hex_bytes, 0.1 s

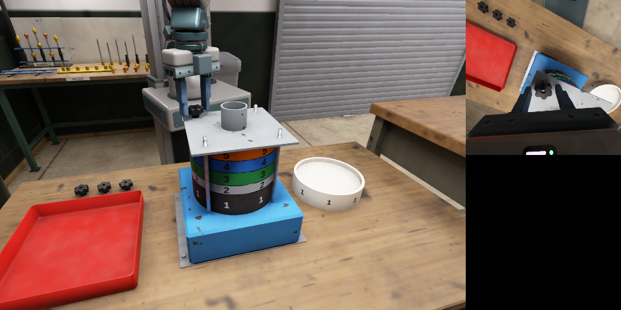R -84 184 537, -1 100 0, 72 1 69, 48. Base. Camera 461, 0 50 87, 100 -1 0

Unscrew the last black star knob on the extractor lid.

7FC804811800800800ED0800800800
